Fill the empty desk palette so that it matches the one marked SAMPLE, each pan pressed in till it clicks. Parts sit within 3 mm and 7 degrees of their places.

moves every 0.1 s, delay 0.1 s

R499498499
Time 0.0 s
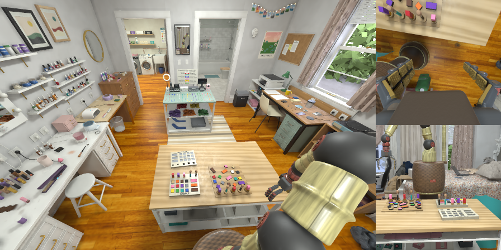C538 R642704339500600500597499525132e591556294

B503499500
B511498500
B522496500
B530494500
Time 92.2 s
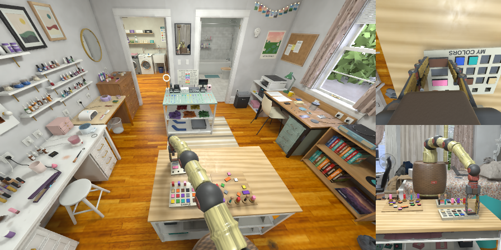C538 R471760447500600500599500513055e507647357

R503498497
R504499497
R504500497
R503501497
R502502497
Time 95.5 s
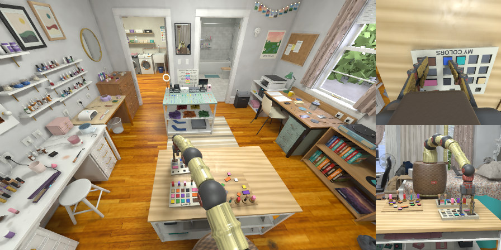C538 R482759446500600500599500513056e513639357

R543489462500507500500
R545496462499507500500
R545499464499507500500
R546499464499507500500
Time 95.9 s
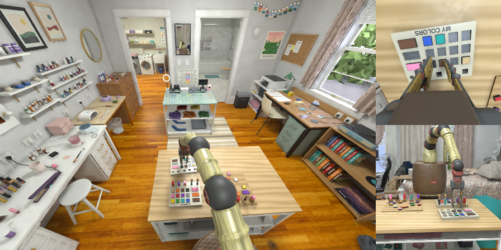C538 R497754433500600501600500503035e520616356

R546499462499507499500
R546497462499507499500
R546498461499507499500
R546498462499507500500
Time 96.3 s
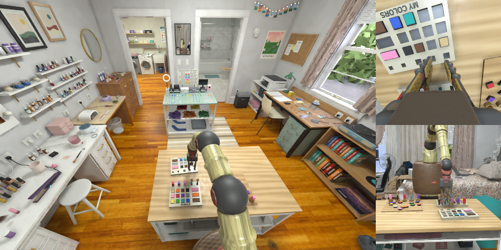C538 R516754418500600501600500493035e529605351

R546499462499507500500
R546498463500507500500
R545498463500507499500
R545498462499507499500
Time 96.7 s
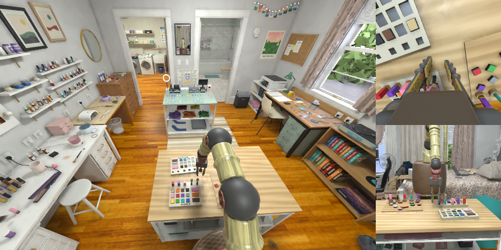C538 R534754403499600501599501483035e540596347

R545498462499507499500
R545499462499507500500
R544499462499507500500
R543498460499507499500
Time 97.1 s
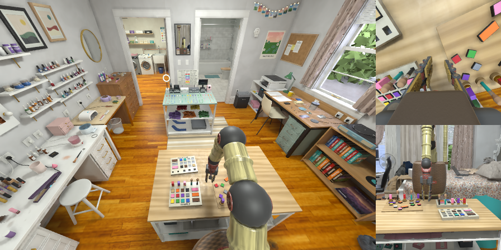C538 R553754389500600500596501474035e551591343

R540498457500507499500
R530500457500507499500
R516502459500507499500
R505504471499505499500
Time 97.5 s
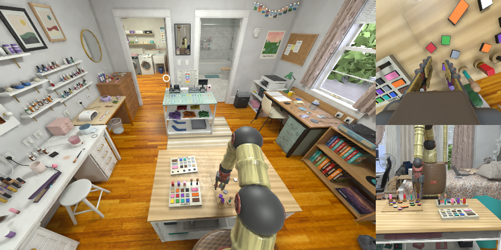C538 R567754374500600501594501465035e563587337

R500506485
R500504497
R499502499
Re502499509
